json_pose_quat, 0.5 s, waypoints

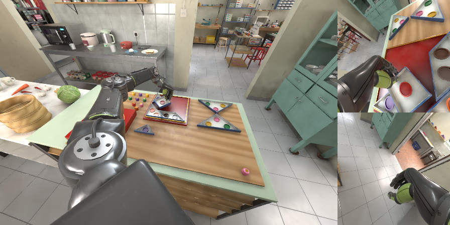R 288 -445 186, 0 0 -100, 97 -25 0, 15, tips 15 32 125, 21 62 125, 4 62 125, -12 62 122, -27 64 109. L 519 579 69, -7 2 -100, -92 38 7, 0, tips 16 -41 124, 23 -55 125, 4 -52 125, -12 -48 120, -28 -50 110. Base. Head 49 43. Camera 76 63 567, 48 55 -68, 75 -66 0
{"right": {"position": [0.288, -0.445, 0.186], "rotation": [0.002, -0.792, -0.611, 0.001], "gripper": 0.015, "thumb": [0.015, 0.032, 0.125], "index": [0.021, 0.062, 0.125], "middle": [0.004, 0.062, 0.125], "ring": [-0.012, 0.062, 0.122], "little": [-0.027, 0.064, 0.109]}, "left": {"position": [0.519, 0.579, 0.069], "rotation": [0.022, 0.558, -0.829, -0.029], "gripper": 0.000, "thumb": [0.016, -0.041, 0.124], "index": [0.023, -0.055, 0.125], "middle": [0.004, -0.052, 0.125], "ring": [-0.012, -0.048, 0.120], "little": [-0.028, -0.050, 0.110]}, "base": [0.000, 0.000, 0.000], "head": [0.847, 0.749]}

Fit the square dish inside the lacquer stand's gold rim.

{"right": {"position": [0.288, -0.444, 0.186], "middle": [0.004, 0.061, 0.126], "ring": [-0.013, 0.062, 0.122], "little": [-0.027, 0.064, 0.110]}, "left": {"position": [0.510, 0.587, 0.044], "rotation": [0.025, 0.560, -0.827, -0.033], "thumb": [0.014, -0.071, 0.108], "index": [0.020, -0.038, 0.118], "middle": [0.004, -0.045, 0.122], "ring": [-0.011, -0.043, 0.117], "little": [-0.028, -0.051, 0.110]}, "head": [0.846, 0.749]}
